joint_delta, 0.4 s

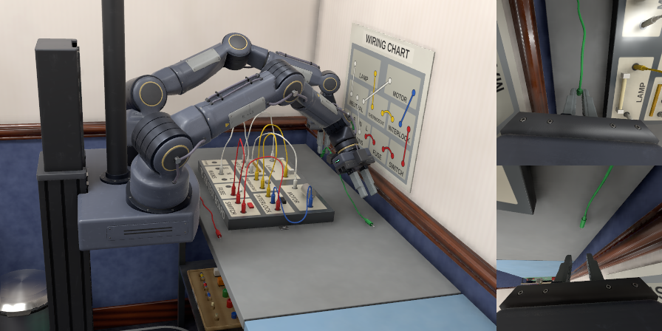R joints -23 77 -2 52 -64 78 -60, 648 -108 102, 24 -67 -71, 94 34 0, 28. L joints 15 65 33 51 -48 74 -79, 648 222 105, 0 -7 -100, -100 9 0, 11. Torso joints 533. Base. Camera -101 -1431 750, 27 89 -37, 96 -27 6

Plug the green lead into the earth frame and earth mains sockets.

R463585471459468503539500 L506553544355571561442489 B500500500
